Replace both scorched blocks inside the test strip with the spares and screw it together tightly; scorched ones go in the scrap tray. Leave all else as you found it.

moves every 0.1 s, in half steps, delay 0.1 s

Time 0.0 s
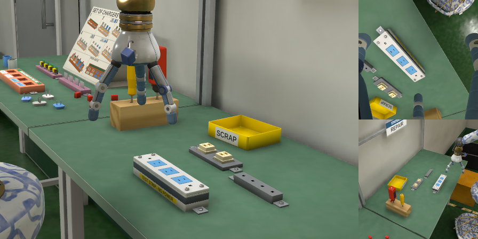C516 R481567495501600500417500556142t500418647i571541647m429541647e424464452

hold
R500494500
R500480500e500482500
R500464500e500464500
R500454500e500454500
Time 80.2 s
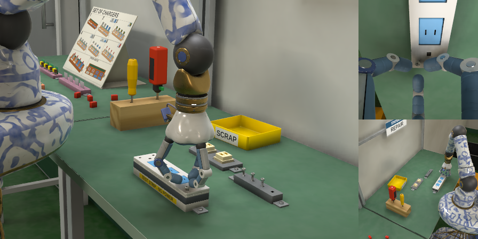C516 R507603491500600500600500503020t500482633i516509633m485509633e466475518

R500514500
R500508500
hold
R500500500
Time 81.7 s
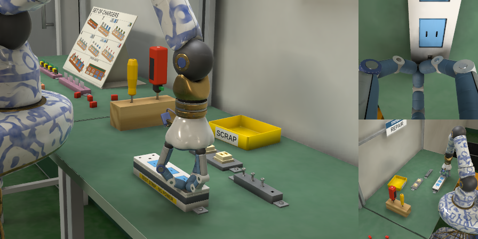C516 R507605491500600500600500503004t500489633i509505633m493504634e467477518

R500500500
R500492500
R500480500t500504497i493496495m506497496
R500468500t500505496
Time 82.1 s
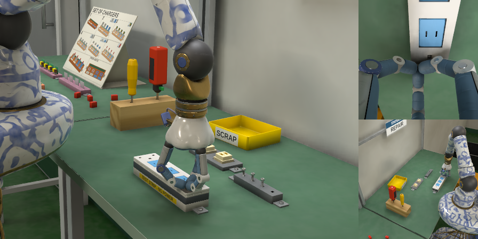C516 R507605491500600500600500503003t500489633i508504633m493504633e467476518

R502464501
R517470506t500505497m506497495
R539480512
R568494518
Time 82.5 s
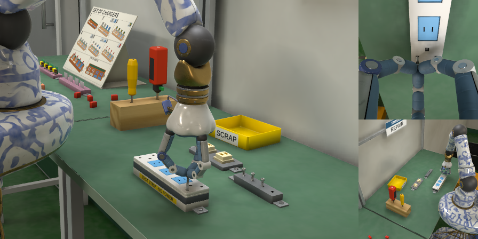C516 R508598492500600500600500502003t500489633i508505633m493504633e464473520

R589504524
R602508529
R605508531
R598508527t500506496i492495494m507496494
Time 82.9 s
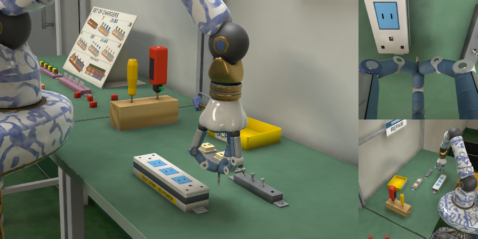C516 R525598496499600500600501503003t500489633i508505633m493504633e472480523

R584508523t500507495i491495493m508495493
R560514518
R536520510
R517516503
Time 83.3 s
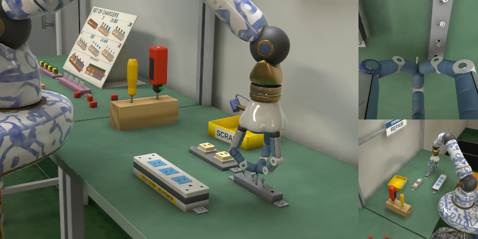C516 R543600502499600500600501503003t500489633i508505633m493504632e480492526

Rt500505496i493496495m506496495
hold
hold
hold
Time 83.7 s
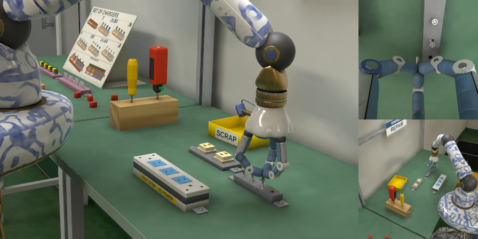C516 R545602502500600500600500503003t500489633i508505633m493504632e482494526

R517500510
R531502519
R529506513
R518508504
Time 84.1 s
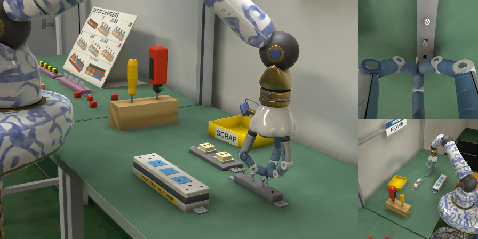C516 R548602504500600500600500503003t500489633i508505633m493504632e483496526

R509504501
R502502501
hold
hold
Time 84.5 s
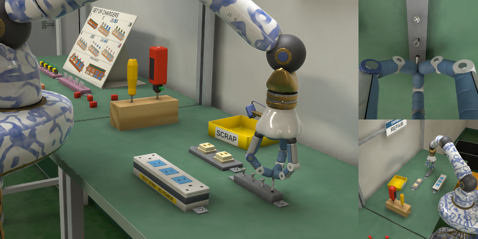C516 R551603505500600500600500503003t500489633i508505633m493504632e484499526

R500502500
hold
R501504498
hold
R501504498
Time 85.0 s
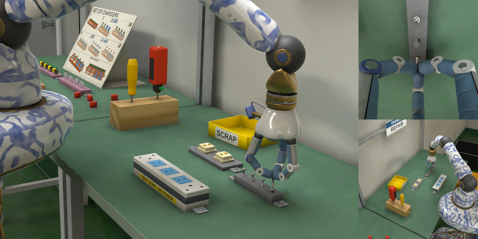C516 R551604504500600500600500503003t500489633i508505633m493504632e485499526

hold
R500504500
R500504500
R499504502
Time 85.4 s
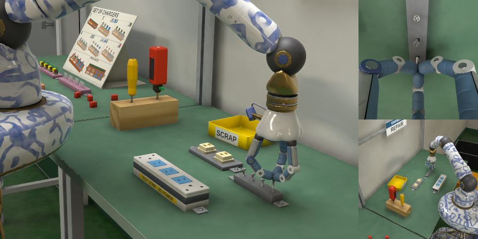C516 R551604504500600500600500503003t500489633i508505633m493504632e485500526

hold
hold
hold
R500508500
R500516500
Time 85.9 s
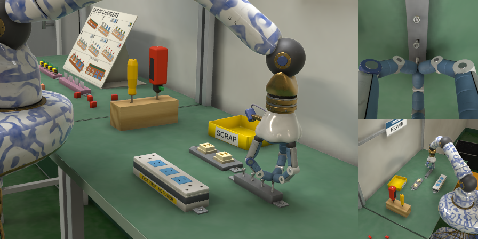C516 R551605504500600500600500503003t500489633i508505633m493504632e485500526

hold
hold
hold
hold
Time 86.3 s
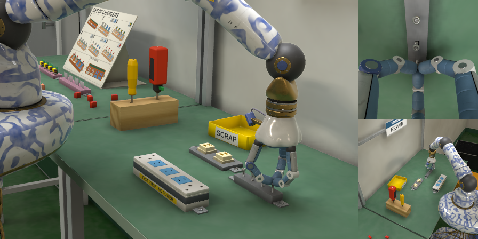C516 R551607504500600500600500503003t500489633i508505633m493504632e485501526

R500500500t500504497i495497497m504497497
Rt500501499i498499499m501499499
Rt500499500i501500500m499500500
Rt500498500i501501500m499501500
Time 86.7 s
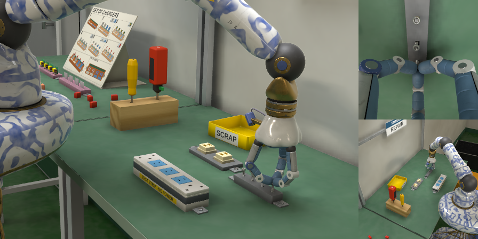C516 R551607504500600500600500503003t500489633i508505633m493504633e485501526

Rt500497500i502501500m498501500
Rt500494500i506504500m494504500
Ri507504500m493504500
Rt500496500
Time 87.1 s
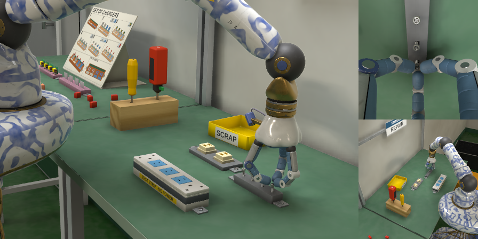C516 R551607504500600500600500503011t500485633i511507633m489506632e485501526

Ri503502500
Rm498501500
R500498500
R500490500
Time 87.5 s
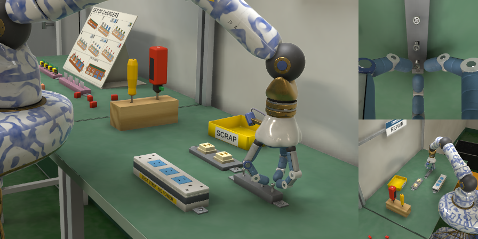C516 R551607504500600500600500503020t500482633i516509633m485509632e485501526

R500482500
R498478499
R500480500
R500486500
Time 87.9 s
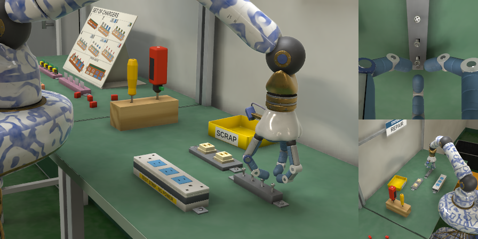C516 R551604504500600500600500503020t500482633i516509633m484509632e485500526

hold
hold
hold
Rt500498502i502501502m498501502
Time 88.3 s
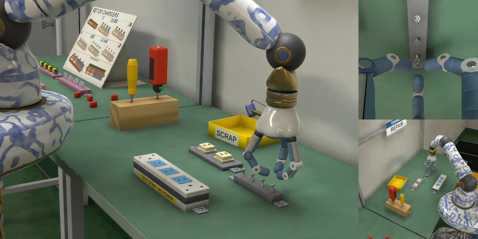C516 R551602504500600500600500503020t500482633i516509633m484509632e484499526

Rt500486510i512507510m488507510
Rt500464516i532518516m468518516
Rt500448513i545526513m455526513
Rt500452504i542524504m458525504
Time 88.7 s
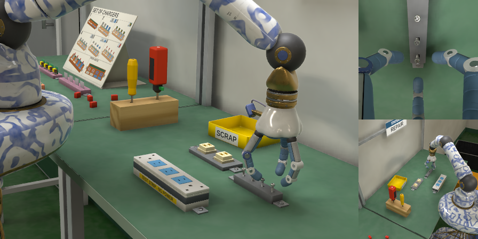C516 R551603504500600500600500503065t500458647i535520647m465520646e484499526

Rt500469498i528516498m472516498
Ri513508497
Ri505503498
Rt500499499
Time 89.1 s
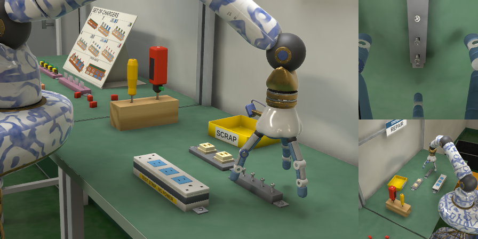C516 R551603504500600500600500503142t500418647i570541647m430540647e484499526

R492494502500498500500t500506500i496498500m504498500
R470486507500492500500t500512500i491495500m509495500
R445482513500484500500t500512500i490494500m510495500
R419488521500476500500t500509499i491495499m509495499
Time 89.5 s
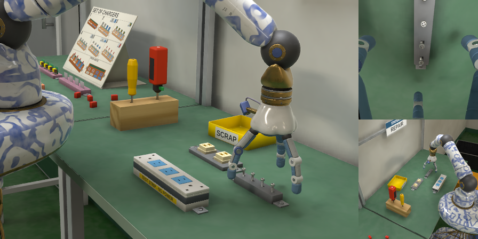C516 R547601505500600500600500507132t500427647i564537647m436537647e483495527

R402494522500472500500t500506499i491495499m509495499
R394496524500468500500t500505500i491495500m509495500
R393496526501468503500t500505500i490494500m510494500
R394498524501468503500t500506500i491495500m509495500
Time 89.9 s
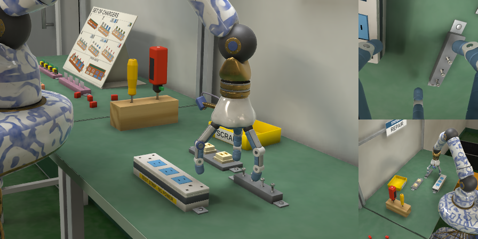C516 R527600510501600500596499527109t500435647i553531647m447531647e473481528

R397498524501470503500t500508500i496498500m504498500
R408498521501474503500t500508500i497498500m503498500
R427500516501480503500t500498500m502499500
R446506512501484503500t500500501i492495500m508495500
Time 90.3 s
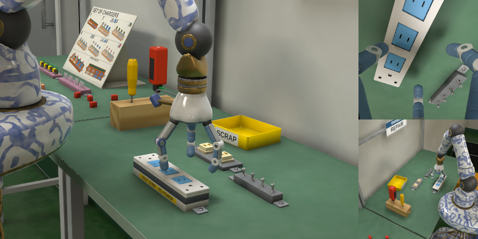C516 R506600515501600500588500547094t500444647i547527647m453527647e463470528

R468506506500490500500t500501500i499499500m501499500
R486504503500496500500t500506500
R497500501
hold
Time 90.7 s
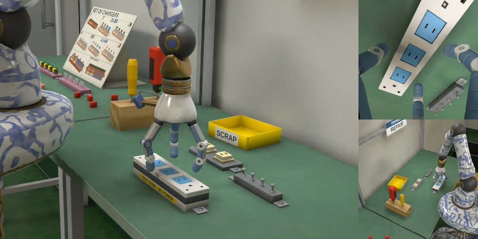C516 R500601516501600500585500552089t500445647i544525647m456525647e460468528

hold
R502510501
R502520504
R503522502
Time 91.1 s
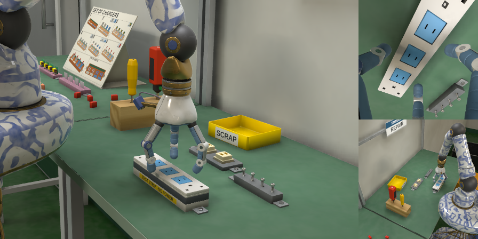C516 R500602516500600500585500552089t500447647i545526647m455526647e460468528

R502518501
R500510500
hold
hold
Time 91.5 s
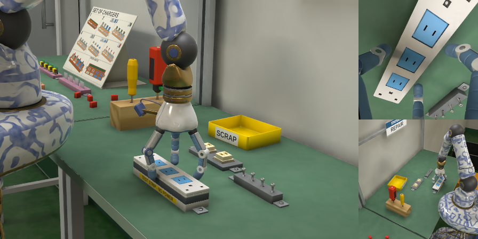C516 R501605517500600500585500552089t500447647i545526647m455526647e463471527

hold
Rt500504500i495497500m505497500
Rt500510500i490495500m509495500
Rt500511500i491495500m509495500
Rt500503500i496498500m504498500
Rt500505499i495497499m506496499
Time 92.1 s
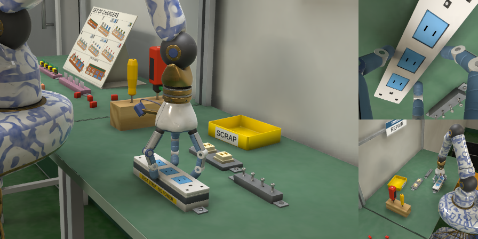C516 R501605517500600500586500552075t500453647i538522647m462522647e463471527

Rt500509498i490494498m510493498
R500498500
R500494500t500514498i490492498m511492498
R500490500t500515498m509492498
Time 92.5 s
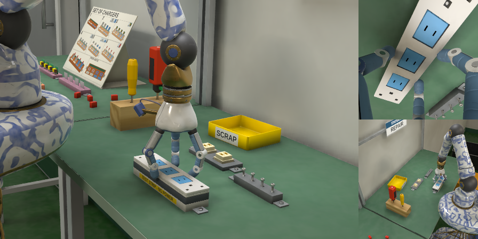C516 R501605517500600500585500552068t500453647i533521646m466521646e463471527

R500486500i493492498m508492498
R502484501t500513498i494491498m506491498
R500484500
R500488500
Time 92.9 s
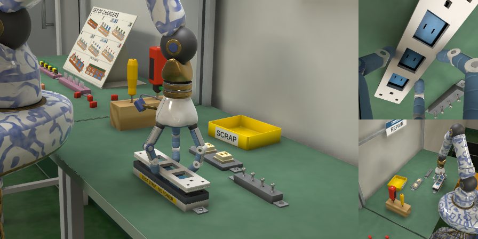C516 R501602517500600500585500552066t500454647i532521646m468521646e461469528

R500492500
Ri495490498m505490498
hold
R500500500
R505494508
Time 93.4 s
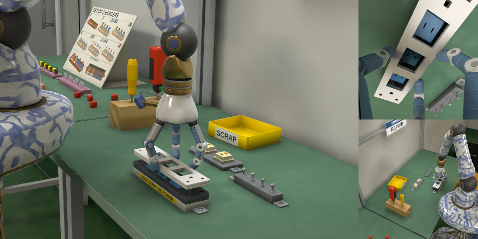C516 R501601517500600500585500552066t500453647i532520646m468520646e460468528

R512486519
R521484534i496490498m504490498
R529490548
R534498556
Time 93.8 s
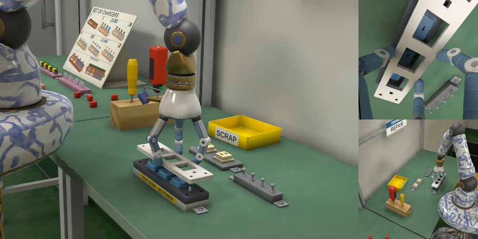C516 R503599520500600500585500552066t500453647i532520646m467520646e460468531

R535500559
R536500557
R536502557i497490498m503490498
R528510545
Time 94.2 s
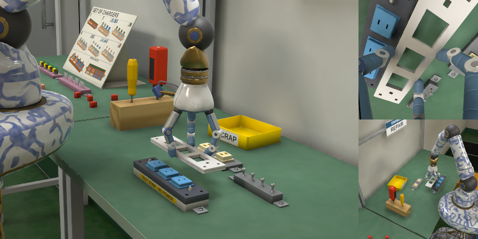C516 R511598533500600500585500552066t500453647i533520646m467520646e463470538

R518526532
R510538518
R503544507
R500542500500500500500
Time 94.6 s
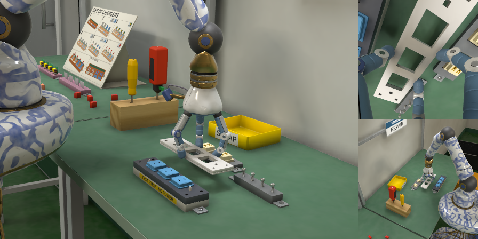C516 R515603540500600500586500552067t500453647i533519646m467519646e468475542

R498538499
R500530500
R500518500
hold
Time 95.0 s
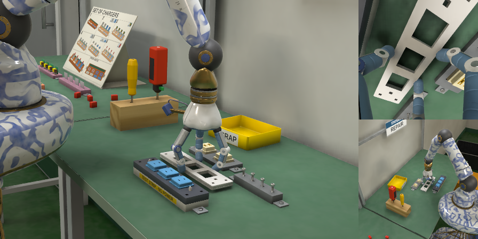C516 R515612540500600500585500552067t500453647i533519646m467519646e472480542

R498500499
R498500499
hold
hold
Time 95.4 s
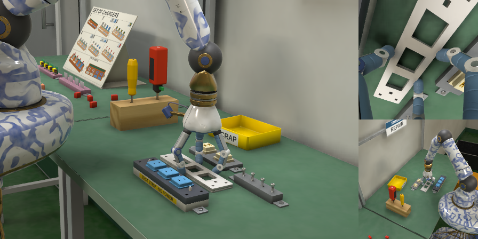C516 R515613540500600500586500552067t500452647i533519646m467520646e473480542

Rt500507499i498495499m502495499
Rt500500501i500500501m500500501
Rt500499500i501500500m499500500
Rt500499500i502501500m498501500
Rt500499500i502501500m497501500
Rt500498500i503501500m497501500
Rt500493499i511506500m488506500
Rm486507500
Rt500497500m486507500
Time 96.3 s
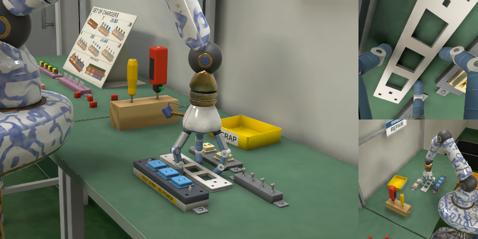C516 R515613540500600500586500552081t500446647i539523646m461523646e473480542

Rt500502500m489505500
R500488500t500504500
R500468500t500503500
R498448496m503499500
